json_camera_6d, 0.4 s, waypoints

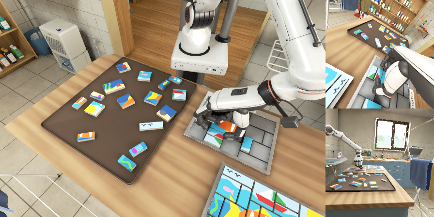R 171 80 576, -9 73 67, -88 -38 30, 31, tips 23 31 157, 23 103 159, 9 62 105, -14 59 92, -31 55 84. Base. Camera 526, 0 -63 -78
{"arm": {"position": [0.171, 0.080, 0.576], "rotation": [-0.472, 0.564, -0.678, -0.877, -0.378, 0.296], "gripper": 0.031, "thumb": [0.023, 0.031, 0.157], "index": [0.023, 0.103, 0.159], "middle": [0.009, 0.062, 0.105], "ring": [-0.014, 0.059, 0.092], "little": [-0.031, 0.055, 0.084]}, "base": [0.000, 0.000, 0.000]}

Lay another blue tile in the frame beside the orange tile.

{"arm": {"position": [0.062, 0.030, 0.597], "rotation": [-0.046, 0.655, -0.754, -0.999, -0.040, 0.026], "gripper": 0.031, "thumb": [0.023, 0.030, 0.158], "index": [0.023, 0.103, 0.159], "middle": [0.009, 0.062, 0.105], "ring": [-0.014, 0.057, 0.094], "little": [-0.030, 0.055, 0.084]}, "base": [0.000, 0.000, 0.000]}
